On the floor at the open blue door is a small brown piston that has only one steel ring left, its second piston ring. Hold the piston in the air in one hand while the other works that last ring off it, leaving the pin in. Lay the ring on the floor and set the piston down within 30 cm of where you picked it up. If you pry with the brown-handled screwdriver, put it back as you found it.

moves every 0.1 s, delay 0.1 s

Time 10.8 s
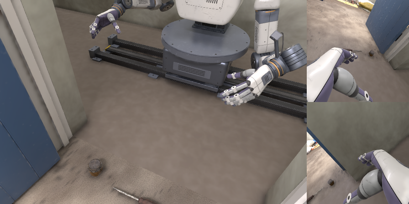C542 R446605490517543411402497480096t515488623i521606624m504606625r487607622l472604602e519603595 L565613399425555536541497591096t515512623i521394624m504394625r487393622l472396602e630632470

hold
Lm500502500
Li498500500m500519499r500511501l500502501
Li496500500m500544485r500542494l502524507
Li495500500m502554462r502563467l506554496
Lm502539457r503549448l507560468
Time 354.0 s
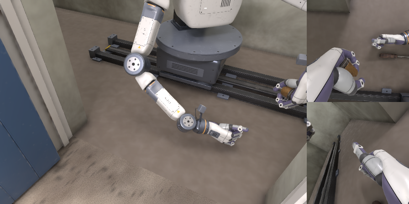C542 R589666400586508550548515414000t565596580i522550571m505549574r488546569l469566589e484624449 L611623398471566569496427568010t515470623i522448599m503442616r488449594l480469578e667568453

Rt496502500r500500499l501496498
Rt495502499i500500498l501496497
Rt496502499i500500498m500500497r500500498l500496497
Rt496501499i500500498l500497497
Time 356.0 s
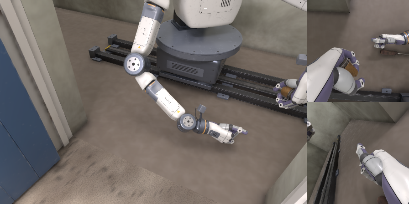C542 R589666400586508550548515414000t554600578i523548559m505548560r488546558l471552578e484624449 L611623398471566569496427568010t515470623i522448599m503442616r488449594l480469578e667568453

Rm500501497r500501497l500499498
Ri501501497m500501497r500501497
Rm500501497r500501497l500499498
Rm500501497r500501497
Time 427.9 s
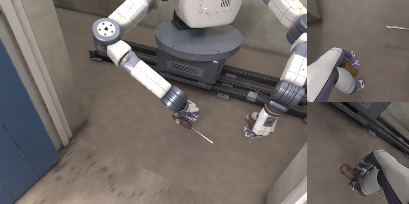C542 R531667409497600500568502573020t516528624i520563626m504562625r487560622l472559609e460583429 L593658395489571569510432572011t514471623i522448599m503442616r488449594l480468580e644585446

R508499492501518505500t499524492
R509499492501518505500
R509499491501518504500
R509498492500517504500
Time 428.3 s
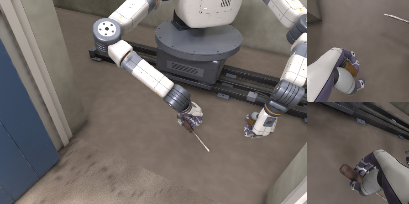C542 R535667405489599503584508554020t516528624i520562626m504562625r487560622l472559609e461583429 L593658395490571569510432572011t514471623i522448599m503442616r488449594l480468580e644585446

R509497492501518503500e501495497
R510497492501518503500
R510496491501518502500
R510497492501518501500
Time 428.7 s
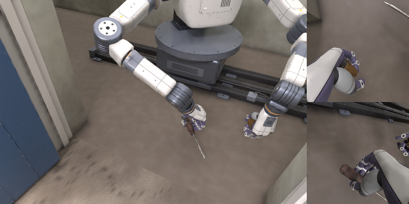C542 R538666402485599508594512531020t515528624i520562626m504562625r487560622l472559609e461581427 L593658395490571569510432572011t514471623i522448599m503442616r488449594l480468580e644585446

R510496491502518501500
R511495491502518501500
R512495491502518500500
R511495492502518499500
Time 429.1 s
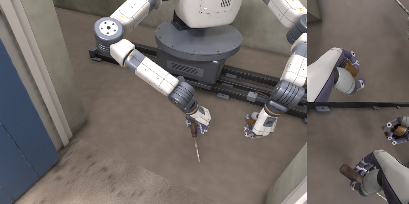C542 R543664399486598514599513506020t515528624i520562626m504562625r487560622l472559609e462581427 L593658395490571569510432572011t514471623i522448599m503442616r488449594l480468580e644585446

R511494492503518498500
R512493491503518498500t500523492m501495498r501495498
R512493490503518497500
R512493491503517497500e502496497
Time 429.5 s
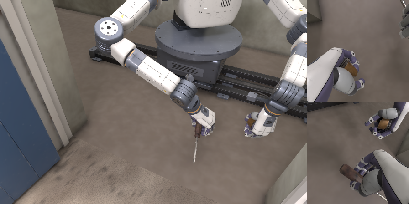C542 R548662396492597521597512481020t515528624i520562626m504562625r487560622l472559609e463581426 L593658395490571569510432572011t514471623i522448599m503442616r488449594l480468580e644585446

R509495487503518498500
R504498481502518500500
R499501482501514501500
R499500490
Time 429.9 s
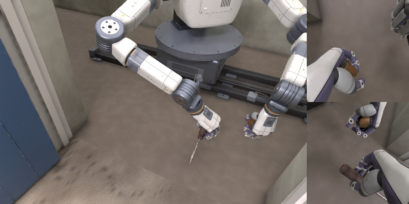C542 R552660390501597526590511457020t516528624i520562626m504562625r488560622l472559609e464580425 L593658395490571569510432572011t514471623i522448599m503442616r488449594l480468580e644585446

hold
hold
hold
R494504486499507503500
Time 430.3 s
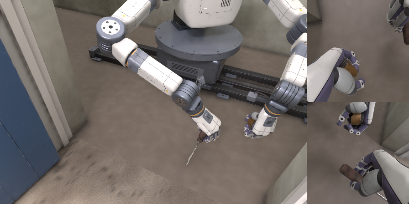C542 R552660388502597526587511452020t516528624i520562626m504562625r488560622l472559609e464580425 L593658395490571569510432572011t514471623i522448599m503442616r488449594l480468580e644585446

R488508472499514506500
R485508465498517507500
R484507467498517506500
R484507468498517506500
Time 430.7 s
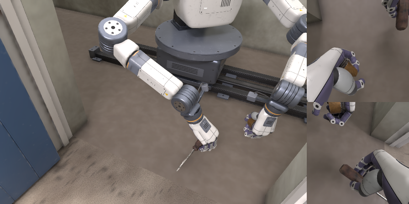C542 R547663377499597524576516437020t516528624i520562626m504562625r488560622l472559609e466580423 L593658395490571569510432572011t514471623i522448599m503442616r488449594l480468580e644585446

R483507468497518505500
R482505469497518505500e507499495
R481505470497518505500e507498495
R482504471496517504500e507499495
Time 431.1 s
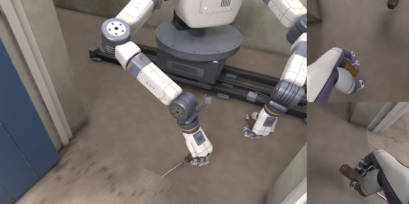C542 R540666364498598521556519419020t516528624i520562626m504562625r488560622l472559609e469580422 L593658395490571569510432572011t514471623i522448599m503442616r488449594l480468580e644585446

R481504473496517504500
R480504474496517503500
R479503474496518503500
R478503475495518503500
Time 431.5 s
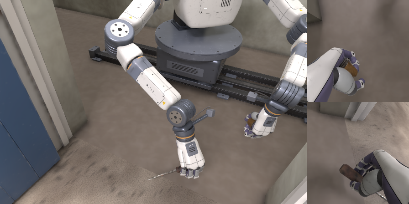C542 R532668352498599517533516407020t516528624i520562626m504562625r488560622l472559609e472580420 L593658395490571569510432572011t514471623i522448599m503442616r488449594l480468580e644585446

R478502475495518503500
R477503477495517502500
R476502478494517502500
R473501479493517502500
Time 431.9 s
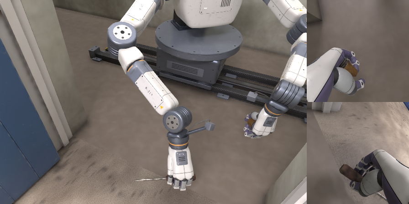C542 R523669342498599511509511401020t516528624i520562626m504562625r488560622l472559609e474582420 L593658395490571569510432572011t514471623i522448599m503442616r488449594l480468580e644585446

R472500479493517502500e503502499
R469500480493517501500t499523493e502501499
R468500479492517501500
R467500481492516501500
